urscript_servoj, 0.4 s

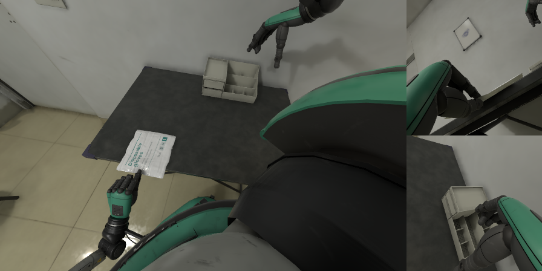R joints 56 129 -50 117 118 -46 -6, 365 -500 1057, 0 0 -100, 100 0 0, 90, tips 15 -12 123, 19 105 124, 4 81 121, -13 89 122, -28 97 106. L joints 36 44 -101 92 -121 -74 154, 351 22 774, 69 -69 -21, -14 15 -98, 0, tips 15 -40 125, 16 -53 126, 6 -43 66, -10 -40 59, -21 -40 54. Torso joints 238. Camera 116 -46 1276, 40 -38 -84, -59 -80 8
servoj([0.9772, 2.2490, -0.8791, 2.0421, 2.0582, -0.8084, -0.1073]) # right
rq_move(15) # right
set_thumb([0.015, -0.012, 0.123]) # right
set_index([0.019, 0.105, 0.124]) # right
set_middle([0.004, 0.081, 0.121]) # right
set_ring([-0.013, 0.089, 0.122]) # right
set_little([-0.028, 0.097, 0.106]) # right
servoj([0.6274, 0.7669, -1.7563, 1.6053, -2.1038, -1.2830, 2.6924]) # left
rq_move(255) # left
set_thumb([0.015, -0.040, 0.125]) # left
set_index([0.016, -0.053, 0.126]) # left
set_middle([0.006, -0.043, 0.066]) # left
set_ring([-0.010, -0.040, 0.059]) # left
set_little([-0.021, -0.040, 0.054]) # left
set_torso([0.238])

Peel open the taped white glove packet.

rq_move(65) # right
set_index([0.016, 0.106, 0.124]) # right
set_middle([0.006, 0.044, 0.074]) # right
set_ring([-0.010, 0.040, 0.068]) # right
set_little([-0.022, 0.038, 0.063]) # right
set_thumb([0.016, -0.058, 0.118]) # left
set_index([0.019, -0.037, 0.120]) # left
set_middle([0.006, -0.044, 0.063]) # left
set_ring([-0.010, -0.041, 0.057]) # left
set_little([-0.022, -0.042, 0.051]) # left
